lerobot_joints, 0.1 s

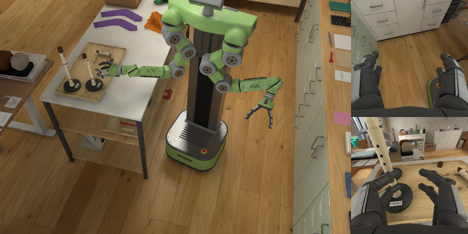R joints 44 -36 46 100 -35 -56 155, 313 -623 123, 17 -96 -23, -99 -17 -3, 41, tips 19 -28 147, 18 28 147, -18 28 147, -18 -29 147. L joints 104 -51 79 83 118 -152 68, 204 463 80, 77 -1 -64, -4 -100 -3, 126, tips 18 74 147, 18 -74 147, -18 -74 147, -18 74 147. Torso joints 641. Base. Camera 1514 566 1607, -56 -29 -78, -46 89 1
{"right_j1.pos": 44.1, "right_j2.pos": -35.9, "right_j3.pos": 46.0, "right_j4.pos": 99.6, "right_j5.pos": -35.1, "right_j6.pos": -56.3, "right_j7.pos": 154.8, "right_grip.pos": 32, "right_thumb_x.pos": 18.7, "right_thumb_y.pos": -28.5, "right_thumb_z.pos": 146.7, "right_index_x.pos": 18.4, "right_index_y.pos": 28.3, "right_index_z.pos": 146.8, "right_middle_x.pos": -18.4, "right_middle_y.pos": 28.4, "right_middle_z.pos": 146.6, "right_ring_x.pos": -18.4, "right_ring_y.pos": -28.9, "right_ring_z.pos": 146.5, "left_j1.pos": 104.4, "left_j2.pos": -51.3, "left_j3.pos": 78.8, "left_j4.pos": 82.8, "left_j5.pos": 117.9, "left_j6.pos": -152.1, "left_j7.pos": 67.9, "left_grip.pos": 100, "left_thumb_x.pos": 18.4, "left_thumb_y.pos": 74.0, "left_thumb_z.pos": 146.6, "left_index_x.pos": 18.4, "left_index_y.pos": -74.1, "left_index_z.pos": 146.5, "left_middle_x.pos": -18.4, "left_middle_y.pos": -74.1, "left_middle_z.pos": 146.5, "left_ring_x.pos": -18.4, "left_ring_y.pos": 74.1, "left_ring_z.pos": 146.5, "t1.pos": 640.8, "forward.pos": 0.0, "left.pos": 0.0, "turn_left.pos": 0.0}

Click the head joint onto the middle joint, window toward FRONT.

{"right_j1.pos": 49.0, "right_j2.pos": -33.1, "right_j3.pos": 53.8, "right_j4.pos": 95.0, "right_j5.pos": -18.0, "right_j6.pos": -75.6, "right_j7.pos": 151.9, "right_grip.pos": 33, "right_thumb_x.pos": 18.7, "right_thumb_y.pos": -28.5, "right_thumb_z.pos": 146.9, "right_index_x.pos": 18.4, "right_index_y.pos": 28.1, "right_index_z.pos": 146.6, "right_middle_x.pos": -18.4, "right_middle_y.pos": 28.1, "right_middle_z.pos": 146.2, "right_ring_x.pos": -18.4, "right_ring_y.pos": -29.2, "right_ring_z.pos": 146.5, "left_j1.pos": 104.4, "left_j2.pos": -51.3, "left_j3.pos": 78.8, "left_j4.pos": 82.8, "left_j5.pos": 117.9, "left_j6.pos": -152.1, "left_j7.pos": 67.9, "left_grip.pos": 100, "left_thumb_x.pos": 18.4, "left_thumb_y.pos": 74.0, "left_thumb_z.pos": 146.6, "left_index_x.pos": 18.4, "left_index_y.pos": -74.1, "left_index_z.pos": 146.5, "left_middle_x.pos": -18.4, "left_middle_y.pos": -74.1, "left_middle_z.pos": 146.5, "left_ring_x.pos": -18.4, "left_ring_y.pos": 74.1, "left_ring_z.pos": 146.5, "t1.pos": 640.8, "forward.pos": 0.0, "left.pos": 0.0, "turn_left.pos": 0.0}
